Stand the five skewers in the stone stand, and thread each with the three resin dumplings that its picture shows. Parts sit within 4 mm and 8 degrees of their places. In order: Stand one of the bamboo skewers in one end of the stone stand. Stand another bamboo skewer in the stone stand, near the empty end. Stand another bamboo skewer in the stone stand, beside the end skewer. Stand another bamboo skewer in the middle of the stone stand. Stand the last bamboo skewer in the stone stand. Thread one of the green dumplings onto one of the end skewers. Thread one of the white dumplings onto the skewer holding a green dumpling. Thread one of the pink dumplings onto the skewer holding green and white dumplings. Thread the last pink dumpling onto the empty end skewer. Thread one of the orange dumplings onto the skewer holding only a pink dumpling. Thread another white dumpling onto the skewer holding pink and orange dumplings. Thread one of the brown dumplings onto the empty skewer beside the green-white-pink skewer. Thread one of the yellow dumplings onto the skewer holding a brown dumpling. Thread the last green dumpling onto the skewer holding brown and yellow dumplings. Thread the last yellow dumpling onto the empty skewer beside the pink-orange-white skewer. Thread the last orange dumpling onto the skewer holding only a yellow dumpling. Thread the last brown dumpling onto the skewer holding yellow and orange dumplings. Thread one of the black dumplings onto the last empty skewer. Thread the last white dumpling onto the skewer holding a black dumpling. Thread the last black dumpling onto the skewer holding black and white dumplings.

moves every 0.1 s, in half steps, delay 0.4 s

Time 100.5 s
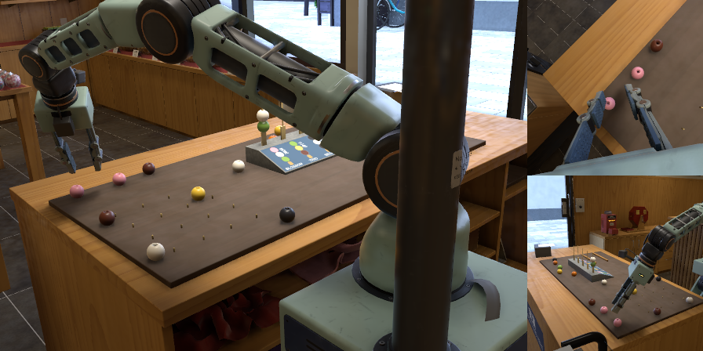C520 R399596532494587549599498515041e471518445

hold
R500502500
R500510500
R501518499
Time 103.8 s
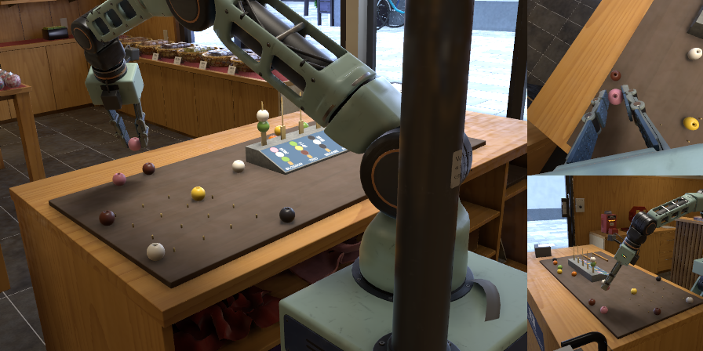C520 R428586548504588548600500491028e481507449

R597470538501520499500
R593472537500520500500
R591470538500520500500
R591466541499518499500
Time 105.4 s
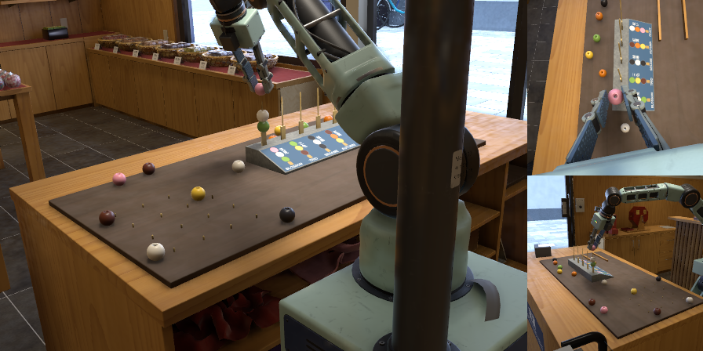C520 R496566578527587540583499445028e503502465

R500512500
R500516500
R501518499
R501520499
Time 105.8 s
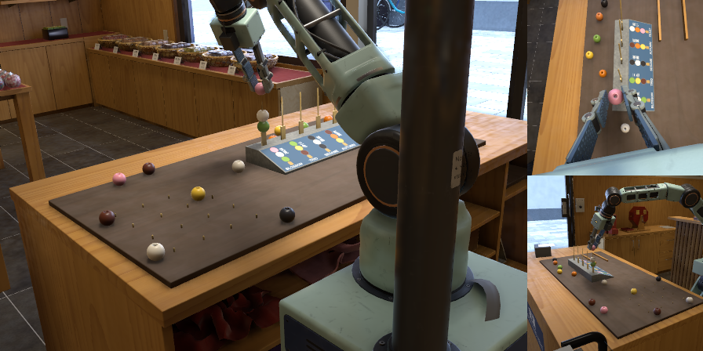C520 R496566578527587540583500445028e503501465

R500520500
R500520500
R500518500
R500516500
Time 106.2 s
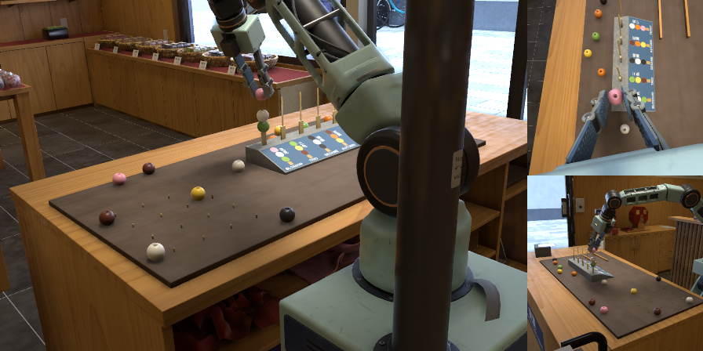C520 R496569578527587540583499445028e503502465

R500514500
R500510500
hold
hold
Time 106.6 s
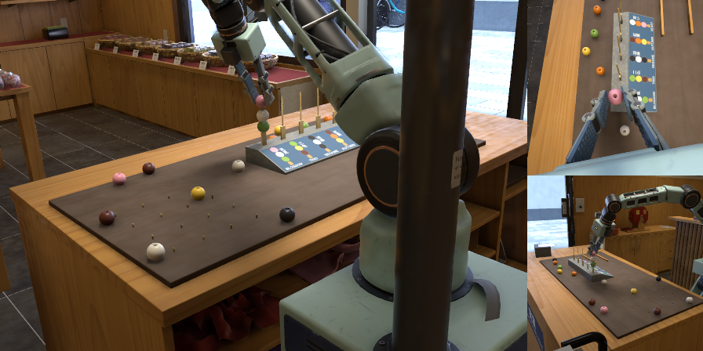C520 R496573578527587541583500445028e502502465

hold
R500500500500500500513
hold
hold
hold
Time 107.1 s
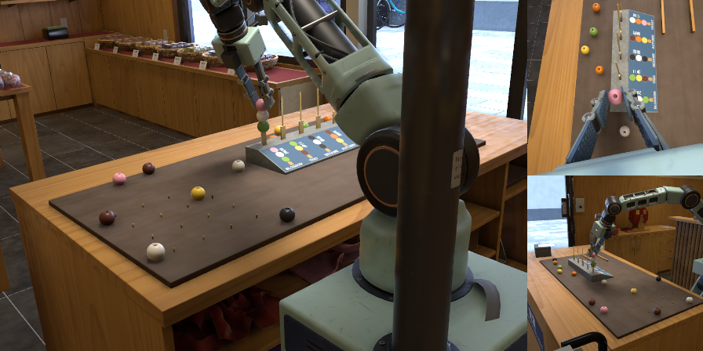C520 R496575578527587540583499445028e502503465

R500490500
R500474500
R494460497500498500500
R484460493501496501500
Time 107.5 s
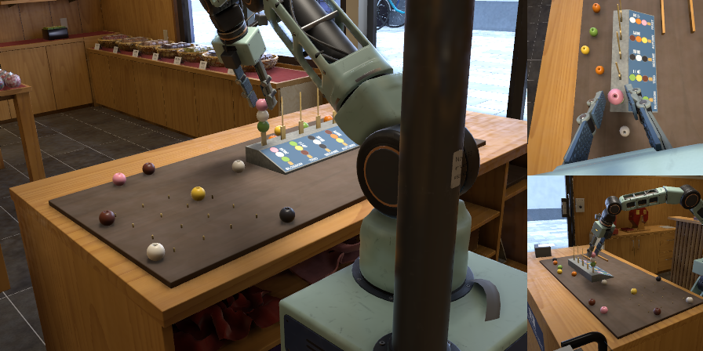C520 R496575578527587540583499445041e502503465

R462472485503490500500
R436492474501486499500
R415512467501484499500
R410524466504486499500
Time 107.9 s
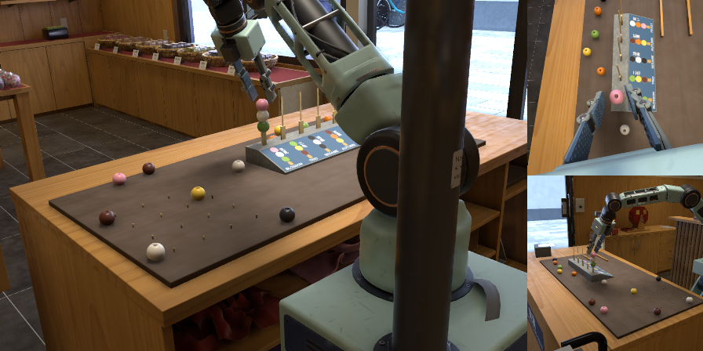C520 R495569577527587541584500446041e502501464

R408530463504484499500
R407534463504484499500
R412534467503484500500
R408534466503484500500
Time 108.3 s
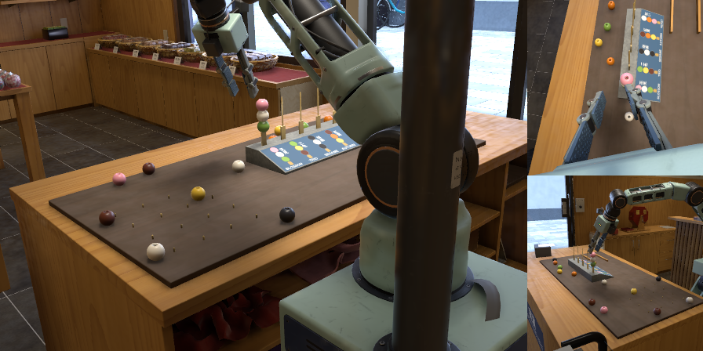C520 R483568573523587544588500453041e499499460

R409534465504484499500
R409536465504482499500
R412534467503484500500
R409538467503484500500
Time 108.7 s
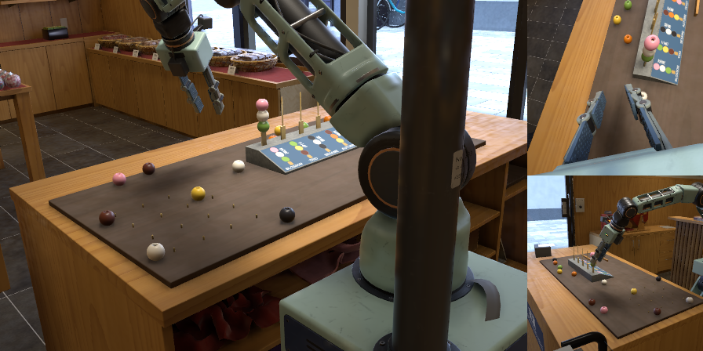C520 R460575564518585550594501466041e489501452

R409540467503484500500
R412540467503486500500
R418540470503486500500
R422544472503486500500
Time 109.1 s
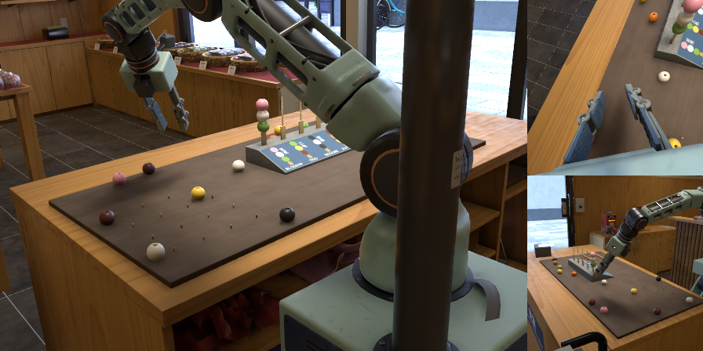C520 R443582557513583554597500476041e484504449

R439540477503488500500
R459532485503490500500
R482520493
hold
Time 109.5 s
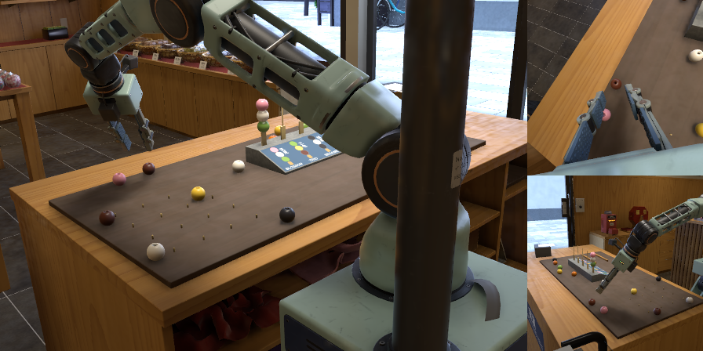C520 R423591550508582557599500487041e476512447

hold
hold
R499500501500498500500
R499502501
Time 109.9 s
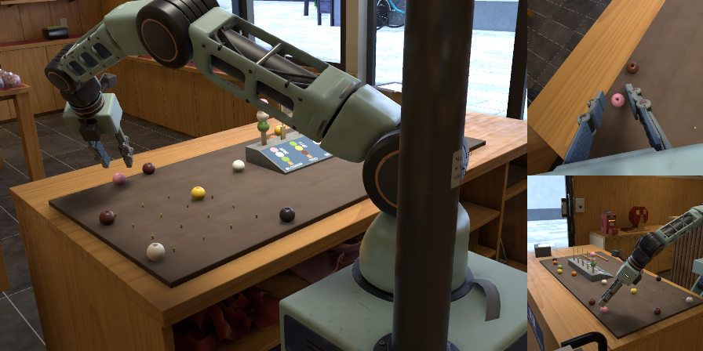C520 R414598546504581558600500493041e471518445

R500508500
R500518497
R500526497
R500528500
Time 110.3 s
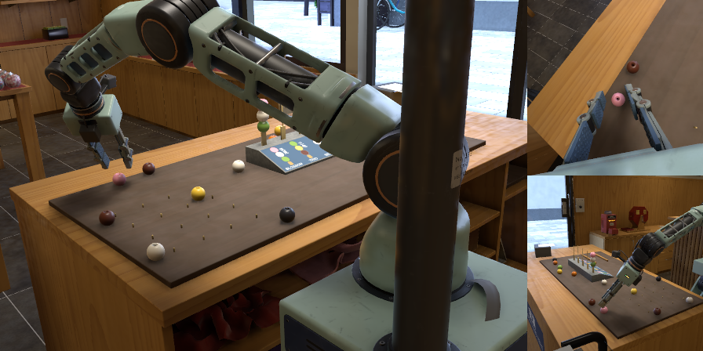C520 R414599547503581558600500494041e472518445

R500526500
R500522500
R500514500
R500506500
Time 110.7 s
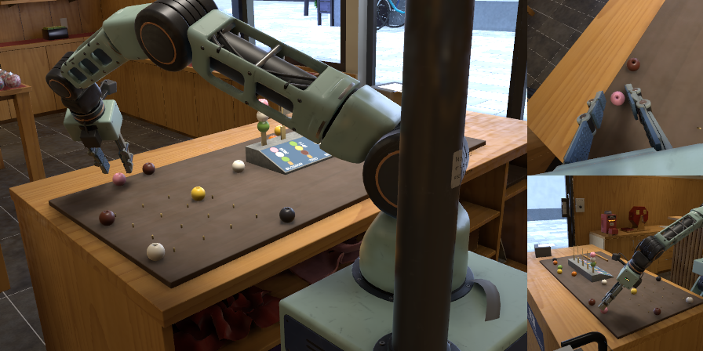C520 R414602546503581558600500494041e471519445

hold
hold
hold
R500500500500500500482
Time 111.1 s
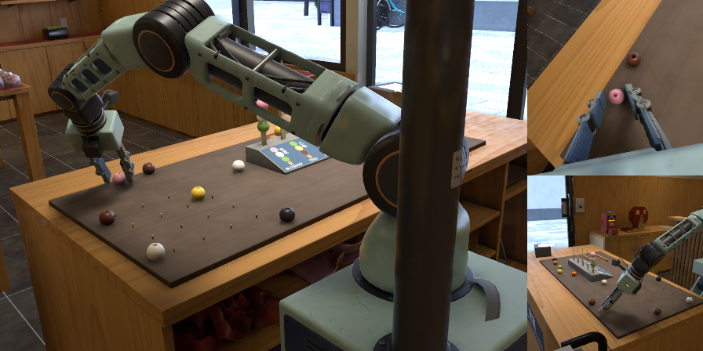C520 R414607546504581558600500494041e470521446

hold
hold
hold
hold
hold
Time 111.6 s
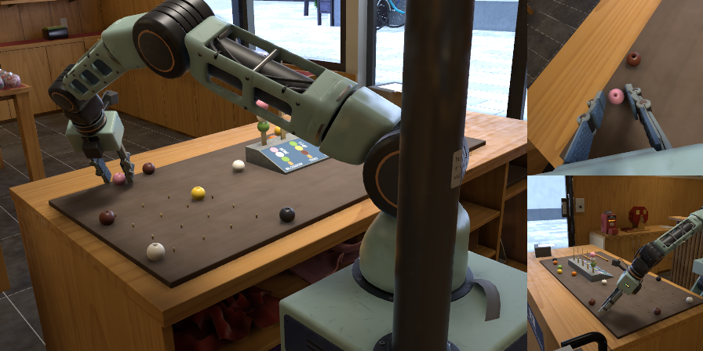C520 R414607546503581558600500494034e470521446

R500490500500500500493
R500472500
R500448500
R500430500
R500430500500500500504
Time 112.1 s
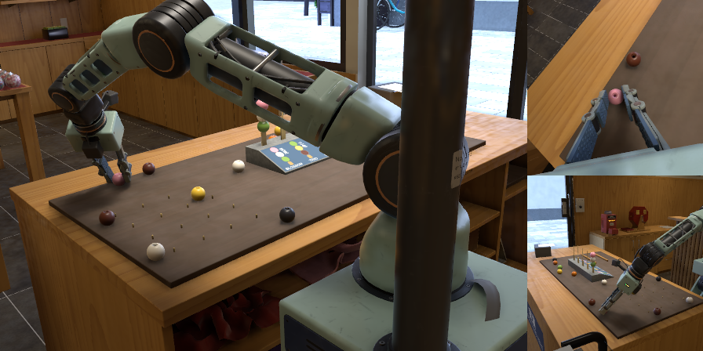C520 R414607546503581558600500494028e470521446

R501446499
R500468500
R500488500
hold
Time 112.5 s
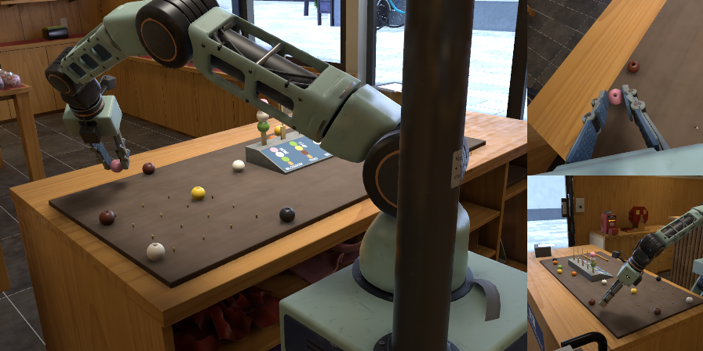C520 R414597546503581559600500494028e472517445

hold
hold
hold
hold
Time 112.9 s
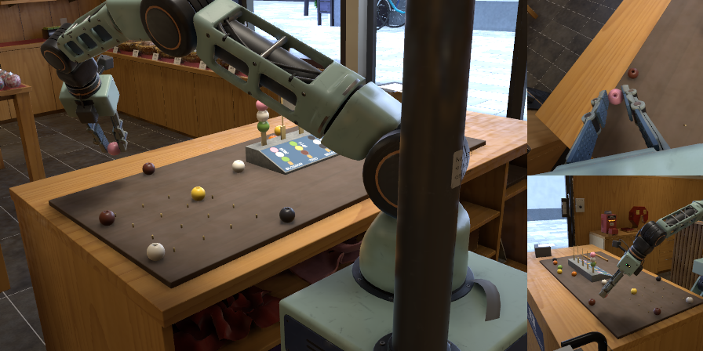C520 R414589546503581558600500494028e473514445

B500499500
B500497500
B500493500
B500489500
B500485500
B501482500
B501479500
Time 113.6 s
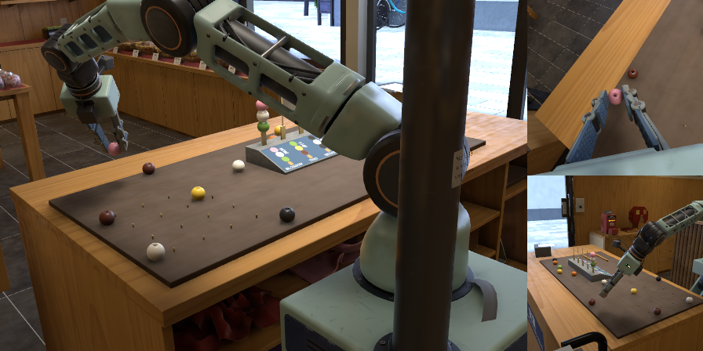C520 R414589546503581559600500494028e474514445

B501476500
B500473500
B500470500
B501469500
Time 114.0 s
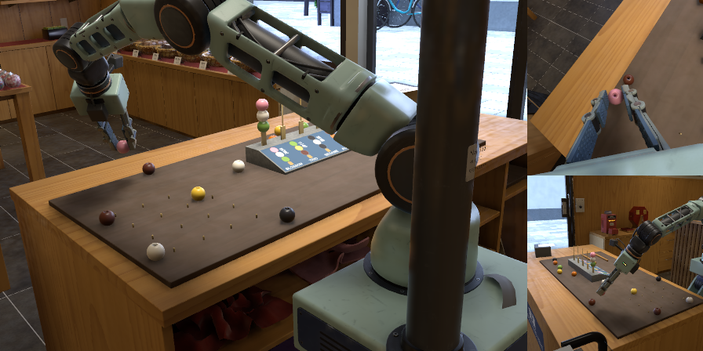C520 R419589550503581559600500494028e478514449

B501466500
B501465501
B501463501
B501462500
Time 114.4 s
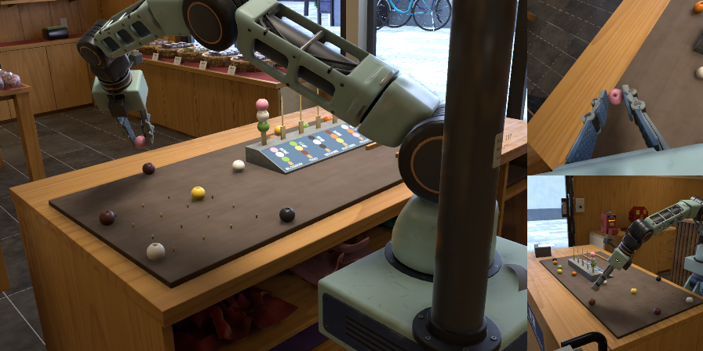C520 R428589558503581559600500494028e487514456

B501462500
B501462500
B500461500
B500461500
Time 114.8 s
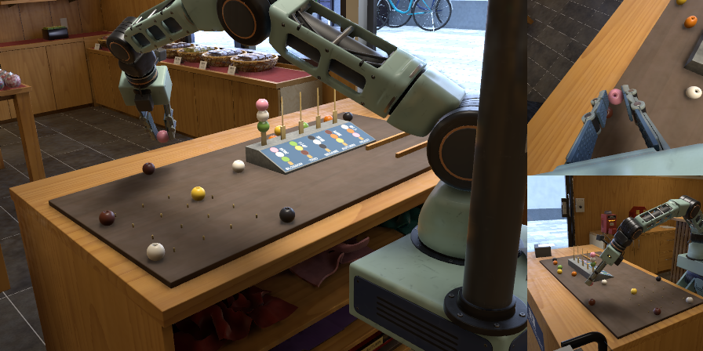C520 R439589568503581559600500495028e499514466

R500498500 B501463500
B501464500
B501466500
B501468500
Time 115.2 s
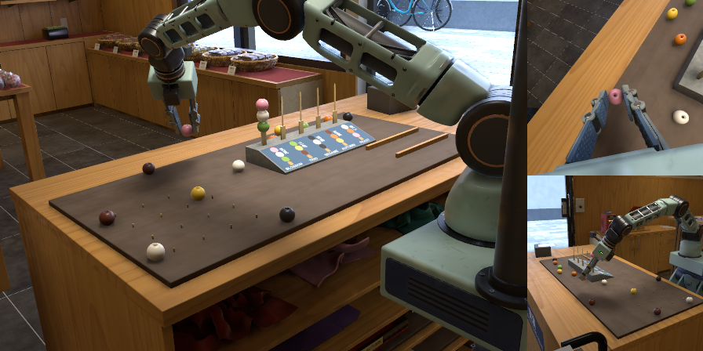C520 R452589579503581559600500495028e512514477

B501469500
B500472500
B500475501
B501478501
